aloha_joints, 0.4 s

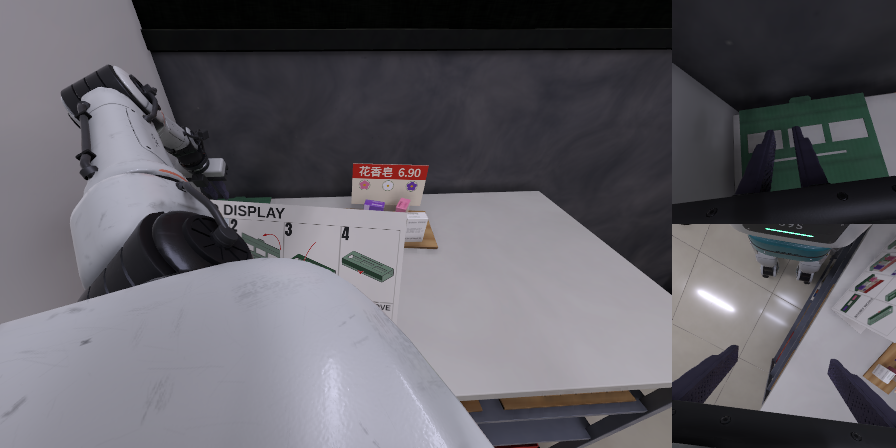R joints 149 -6 -108 45 149 -115 55, 372 21 510, 0 0 -100, 0 100 0, 128. L joints 41 110 -109 50 -15 32 -21, 60 920 59, 17 45 -88, 94 -35 0, 25. Torso joints 401. Base. Head 66 38. Camera 105 79 523, 32 72 -62, 91 -41 0
[0.714, 1.911, -1.905, 0.871, -0.261, 0.551, -0.370, 0.19, 2.603, -0.101, -1.891, 0.793, 2.609, -2.009, 0.965, 1.00, 0.401, 0.000, 0.000, 0.000, 1.152, 0.663]

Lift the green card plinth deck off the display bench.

[0.729, 1.892, -1.931, 0.856, -0.250, 0.540, -0.375, 0.19, 2.603, -0.103, -1.892, 0.790, 2.609, -2.010, 0.964, 1.00, 0.401, 0.000, 0.000, 0.000, 1.152, 0.663]
